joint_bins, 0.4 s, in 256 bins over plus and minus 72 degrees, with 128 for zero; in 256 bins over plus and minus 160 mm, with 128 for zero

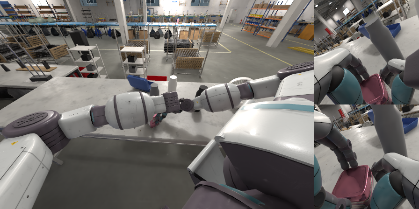R joints 101 93 -133 121 -61 0 -161, 473 -353 975, 15 79 -60, 96 -26 -10, 69, tips 22 13 153, 30 101 155, 6 104 155. L joints 84 -9 -97 103 31 -105 103, 470 -338 1048, 18 4 -98, -98 6 -18, 65, tips 22 -13 153, 30 -98 155, 6 -99 154. Torso joints 567. Head -40 43. Camera 92 -53 1552, 56 -47 -68, -65 -76 0

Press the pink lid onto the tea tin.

128 128 128 128 128 128 128 154 129 112 129 129 138 129 128 135 129 128 128 128 128 128 128 128 145 128 135 128 128 124 129 128 128 128 128 128 128
